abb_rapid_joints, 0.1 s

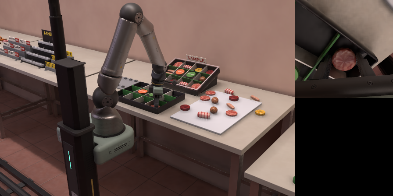R joints 30 17 29 135 -7 35 49, 371 -2 21, -7 7 -99, -70 -72 0, 52. Torso joints 487. Base. Camera -831 -1109 762, 66 64 -39, 69 -72 -3
MoveAbsJ [29.9,16.8,29.5,134.9,-6.9,35.0,49.0], vmax, fine, tool0;
g_MoveTo 51.5;
Set_torso [486.8];
Set_base [0.0,0.0,0.0];

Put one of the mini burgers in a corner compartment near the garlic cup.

g_MoveTo 59.5;
